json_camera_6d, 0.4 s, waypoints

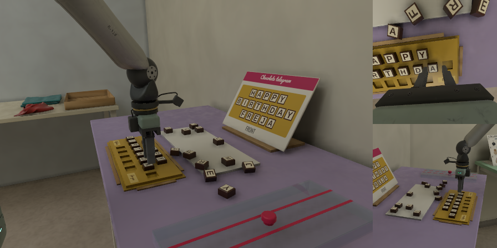R -100 87 713, 4 96 27, 34 24 -91, 36. Camera 322, -4 -96 -27
{"arm": {"position": [-0.100, 0.087, 0.713], "rotation": [0.940, -0.127, 0.317, 0.340, 0.241, -0.909], "gripper": 0.036}}

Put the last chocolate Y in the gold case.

{"arm": {"position": [-0.029, 0.085, 0.661], "rotation": [0.994, -0.009, -0.108, -0.102, 0.274, -0.956], "gripper": 0.036}}
